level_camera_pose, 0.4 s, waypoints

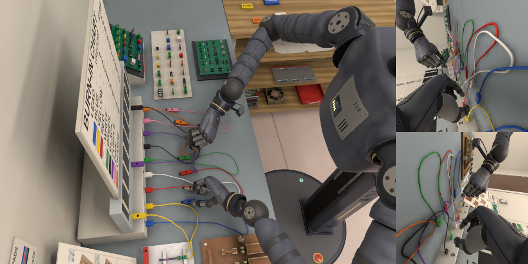R -13 906 527, -81 57 -11, 10 -4 -99, 11, tips 15 28 124, 15 66 125, 6 43 72, -10 40 66, -22 39 60. L 7 943 347, -82 57 -8, 12 3 -99, 11, tips 15 -28 124, 15 -66 126, 6 -43 74, -10 -40 66, -22 -39 59. Base. Camera 992, 2 85 53, 100 -2 0
R497726382419557489510496401011t500500500i500500500m500500500r500500500l500500500 L502736337418557492512503401011t500500500i500500500m500500500r500500500l500500500 B500500500

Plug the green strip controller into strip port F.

R497731382419557489511496401011m500500501 L502736337418557493511504401011t500501501i500499500m500500499l500500501
